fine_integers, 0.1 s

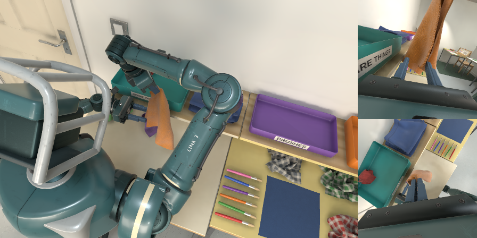R 417 -78 548, 31 -34 -89, -75 -66 -1, 4. L 450 -22 341, 6 -100 1, -100 -6 1, 43. Base. Camera -127 -306 1167, 59 14 -80, 33 -94 7
41700,-7837,54832,26276,-11912,6521,372,45032,-2212,34074,12520,-11677,12532,4265,0,0,0

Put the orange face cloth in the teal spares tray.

41695,-7830,54841,26254,-11949,6519,115,45032,-2412,34073,12521,-11676,12530,4265,1,2,0
